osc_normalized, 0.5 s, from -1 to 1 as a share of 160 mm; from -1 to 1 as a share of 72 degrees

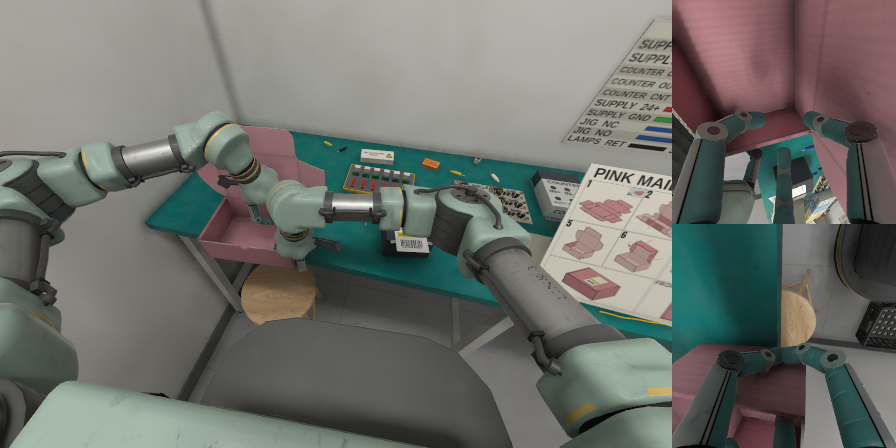R 442 164 825, 18 11 -98, -83 56 -9, 3, tips 0 -8 142, 7 0 139, -13 8 144. L 520 218 908, 24 -22 -94, 89 43 13, 50, tips 0 34 147, 28 -16 147, -29 -16 147. Base. Head 9 49. Camera 102 14 1375, 64 10 -76, 15 -99 0

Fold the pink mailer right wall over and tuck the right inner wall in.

[0.003, 0.001, -0.002, 0.000, 0.000, 0.000, 1.00, 0.000, -0.007, 0.007, 0.007, 0.007, 0.013, -0.013, 0.007, 0.013, 0.007, 0.340, -0.123, 0.033, 0.023, 0.340, 0.26, 0.000, -0.016, 0.001, 0.000, 0.000, 0.000, 0.000, 0.000, 0.000, 0.000, 0.000, 0.000, 0.000, 0.000]
